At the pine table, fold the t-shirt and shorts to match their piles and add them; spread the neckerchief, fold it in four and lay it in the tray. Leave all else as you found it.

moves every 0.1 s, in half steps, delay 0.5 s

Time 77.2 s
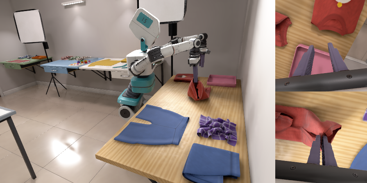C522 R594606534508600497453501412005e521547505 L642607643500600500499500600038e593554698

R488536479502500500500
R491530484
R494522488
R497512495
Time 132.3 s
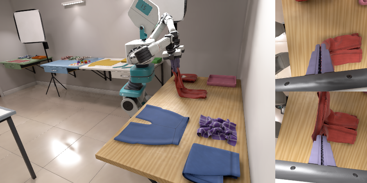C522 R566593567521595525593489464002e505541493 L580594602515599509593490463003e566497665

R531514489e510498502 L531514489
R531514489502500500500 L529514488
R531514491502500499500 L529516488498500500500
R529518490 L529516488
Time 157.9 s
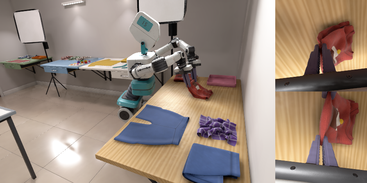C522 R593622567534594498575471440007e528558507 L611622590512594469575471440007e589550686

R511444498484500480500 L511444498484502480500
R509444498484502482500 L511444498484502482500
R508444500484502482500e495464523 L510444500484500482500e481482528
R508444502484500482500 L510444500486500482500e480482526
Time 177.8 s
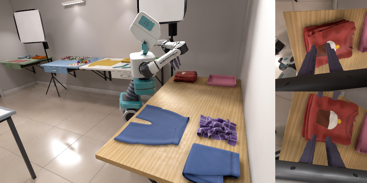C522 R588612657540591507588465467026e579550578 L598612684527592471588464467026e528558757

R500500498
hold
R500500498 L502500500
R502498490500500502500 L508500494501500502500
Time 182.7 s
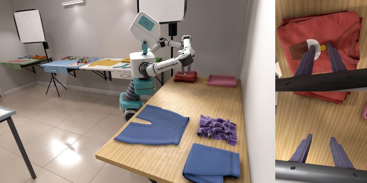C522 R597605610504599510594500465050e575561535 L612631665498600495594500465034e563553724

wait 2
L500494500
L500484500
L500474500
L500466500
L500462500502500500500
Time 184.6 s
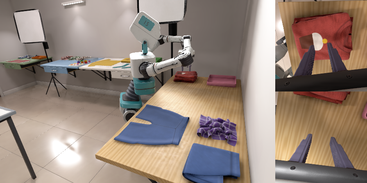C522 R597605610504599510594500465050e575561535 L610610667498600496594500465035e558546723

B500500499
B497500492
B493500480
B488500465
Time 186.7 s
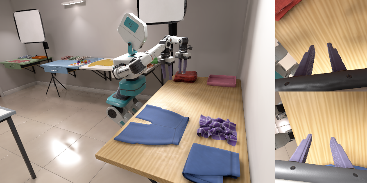C522 R549605565508599507564500423050e493561511 L588608609496600497563501423035e571545683

B500500463
R498500500 L499500498 B500500458
B500500454
B500500449
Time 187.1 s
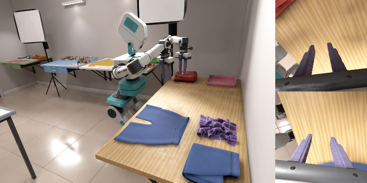C522 R547605562508599506560500420050e487561510 L587608603496600497560500420035e574545678

B500500443
B500500438
B500500435
B500500432
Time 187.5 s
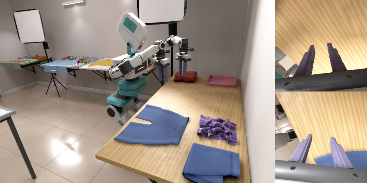C522 R537605552509599505549500413050e471561509 L582609588495600498549501413035e579545664

R498500500 B500500428
B500500424
L498500500 B500500422
B500500421
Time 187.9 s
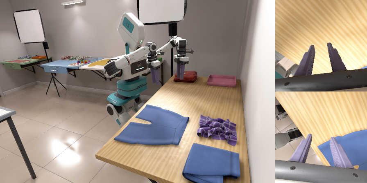C522 R520605541510599503532500405050e448561510 L572609568495600499532501405035e583545643

B500500419
B500500418
B500500417
B500500417
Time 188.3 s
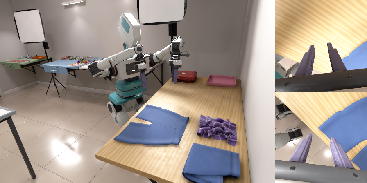C522 R497605532511599501509500400050e420561519 L554609546495600500509501400035e582545617

B500500418
B500499419
B500500419
B500500421
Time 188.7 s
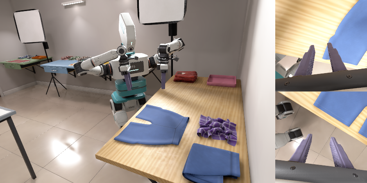C522 R470605528510599498484500401050e392561535 L529609527495600502483501401035e574545589

B500500424
B500500427
B500500430
B500500433
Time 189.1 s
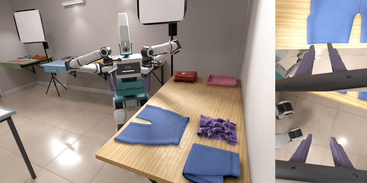C522 R444605531510599495459500409050e370561558 L500609516496600503459501409035e559545564

B500500437
B500500441
B500500446
R500500498 B500500451
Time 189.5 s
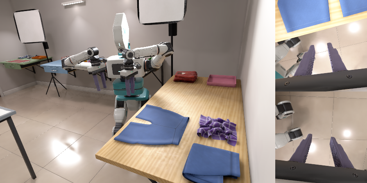C522 R421605540508599493439500420050e355561582 L472609512497600504439501421035e541545545

B500500456
L502500499 B500500462
B500500468
B500500474
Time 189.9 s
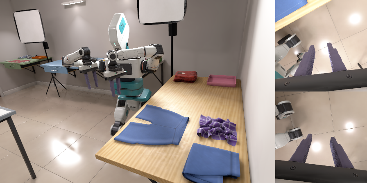C522 R404605550507599492426500433050e348561604 L449609513497600504426501433035e523545533

B500500479
B500500485
R502500499 L502500500 B500500492
B501500498
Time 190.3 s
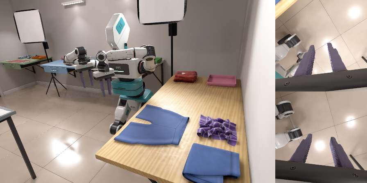C522 R395605558506599491418500442050e345561619 L435609516498600504418501443035e511545527

B507500500
B517500500
B528500500
B537500500
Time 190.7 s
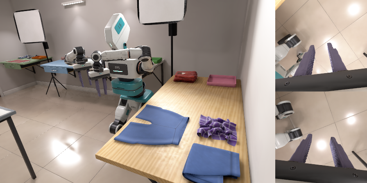C522 R391605562506599491416500447050e344561625 L430609518498600504415501447035e506545525

B545500500
B552500500
B558500500
B562500500
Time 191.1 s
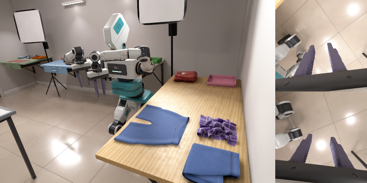C522 R388605556505599491416500447050e341561619 L426608513498600504415500447035e502545520

B565500499
B566500499
B566500500
B564500500
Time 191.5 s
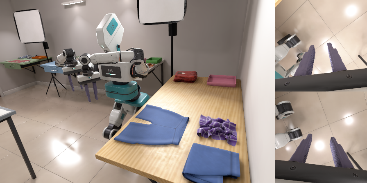C522 R376605537505599491416500446050e329561600 L414608493498600504415500447035e490545501

B561500500
B556500500
B550500500
L500498500 B543500500
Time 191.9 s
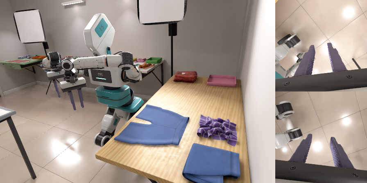C522 R360605512505599491415500447050e313561575 L398609468498600504415500447035e474545476

B535500500
B525500499
B515500499
B506500500
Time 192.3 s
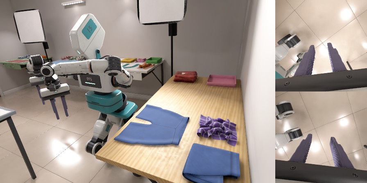C522 R348605493505599491415500447050e302561558 L386609449498600505415501447035e463545459

B501500504
B500500511
B501500518
B502500525
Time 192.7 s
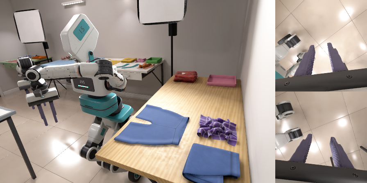C522 R340605480506599491415500447050e293561544 L378609437498600505415501447035e454545444

L502500499500498500500 B503500532
B504500539
B504500545
R500500498 B504500551
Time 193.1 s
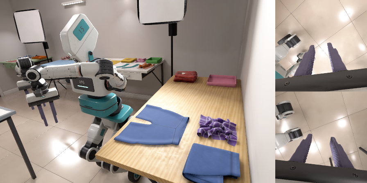C522 R342605478506599491417500444050e293561539 L381608435498600504417501444035e457545445

B504500557
R502500500 B505500562
R502500500 B505500566
L502500500 B505501570
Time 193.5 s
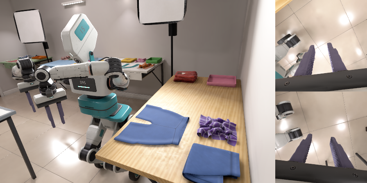C522 R349605470506599492423500436050e294561529 L393608431497600504423500436035e465545447

B505501574
B506500577
B506500579
B506500581
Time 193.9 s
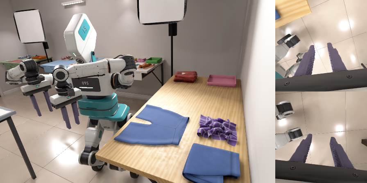C522 R366605455508599493438500422050e302561499 L417608426496600503438500421035e486545459

B506501582
B506501581
B506501581
B506500580
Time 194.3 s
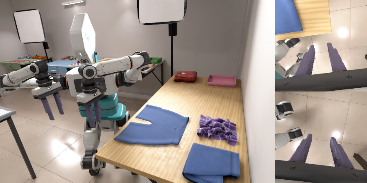C522 R390605444509599496458500409050e316561471 L446608428496600502459500409035e506545475

B506500578
B506500576
B505500573
B505500569
